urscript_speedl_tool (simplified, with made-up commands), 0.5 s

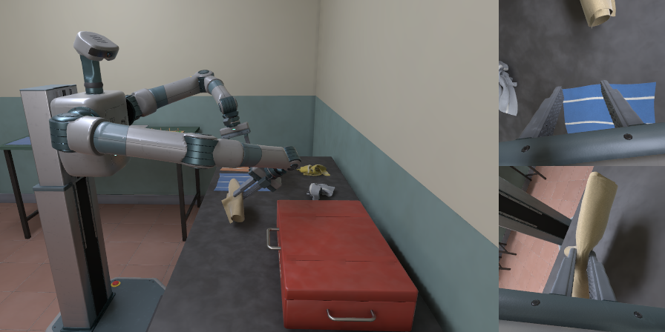R -45 524 1221, -70 66 28, 71 66 22, 19. L -30 464 1474, 25 96 -12, -97 26 4, 65. Base. Camera 625, 0 31 95, 100 1 0

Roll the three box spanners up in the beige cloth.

right: speedl(in_tool([-0.001, 0.001, -0.002, 0.00, 0.01, -0.01]), a=5)
right: rq_move(233)
left: speedl(in_tool([0.001, 0.000, 0.000, 0.00, 0.00, 0.00]), a=5)
left: rq_move(126)
set_base([0.000, 0.000, 0.000])
